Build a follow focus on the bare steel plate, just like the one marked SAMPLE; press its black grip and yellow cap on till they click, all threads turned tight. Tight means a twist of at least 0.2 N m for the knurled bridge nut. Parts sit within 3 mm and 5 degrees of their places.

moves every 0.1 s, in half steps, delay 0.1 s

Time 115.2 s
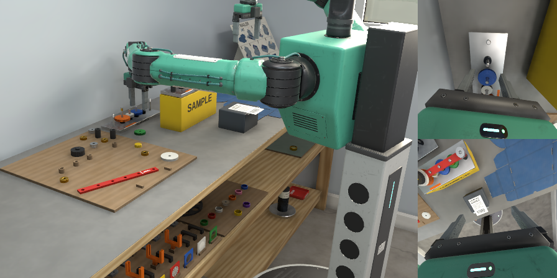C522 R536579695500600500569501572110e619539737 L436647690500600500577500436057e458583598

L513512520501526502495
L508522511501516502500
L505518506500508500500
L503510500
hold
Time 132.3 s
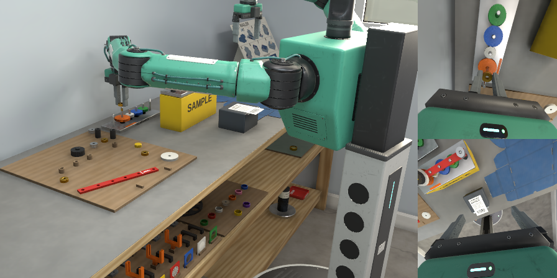C522 R536579695500600499569501572110e619539737 L423638667500600500587500450023e452579578

L502498499
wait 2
L503500500
L504504499
L504508499
L503510500
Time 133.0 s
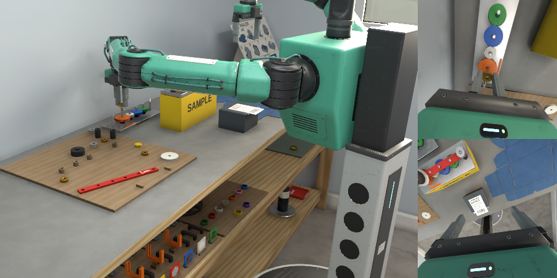C522 R536579695500600499569501572110e619539737 L423638667500600500587500450023e452580578

L503508500
L502508499
L502508499
L502508499
L502506499
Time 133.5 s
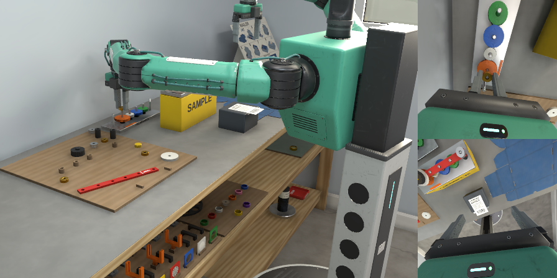C522 R536579695500600499569501572110e619539737 L423641668500600500587500451023e452581578

L503506498
L504508499
L503508500
L502508499e502500509
L502508499
